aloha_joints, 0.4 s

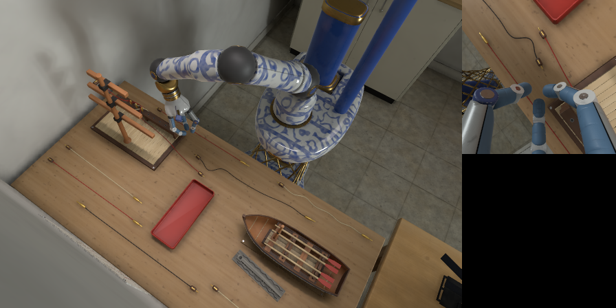R joints 20 49 -51 105 53 76 -25, 336 -281 121, 11 41 -90, 34 -87 -36, 17, tips 0 -20 145, 13 8 144, -13 7 144. Torso joints 589. Base. Camera 813 163 1152, -42 -22 -88, -55 83 6
[0.344, 0.852, -0.891, 1.837, 0.930, 1.326, -0.442, 0.12, 0.000, -0.020, 0.145, 0.013, 0.008, 0.144, -0.013, 0.007, 0.144, 0.589, 0.000, 0.000, 0.000]

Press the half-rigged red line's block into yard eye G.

[0.300, 0.938, -0.867, 1.822, 1.044, 1.389, -0.128, 0.18, 0.000, -0.021, 0.147, 0.018, 0.011, 0.147, -0.018, 0.010, 0.146, 0.589, 0.000, 0.000, 0.000]
